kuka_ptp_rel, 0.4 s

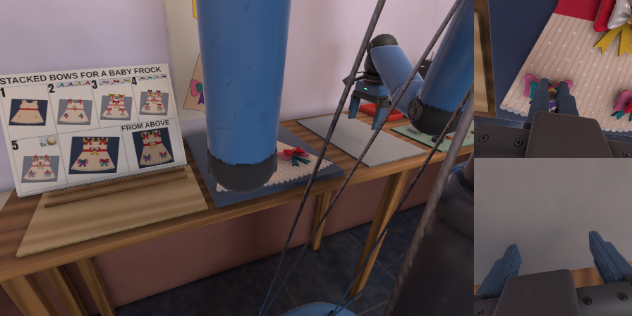R joints 26 0 112 0 -112 66, 391 -368 69, 0 0 -100, -100 3 0, 94. L joints -22 -2 114 0 -113 20, 388 92 72, 0 0 -100, -4 -100 0, 14. Torso joints 747. Base. Camera -182 334 389, 80 -33 -50, -39 -92 -1

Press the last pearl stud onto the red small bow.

L: PTP_REL {A1 -13.78, A2 5.84, A3 -6.52, A4 0.03, A5 0.79, A6 13.79}
L: GRIP(0.0)
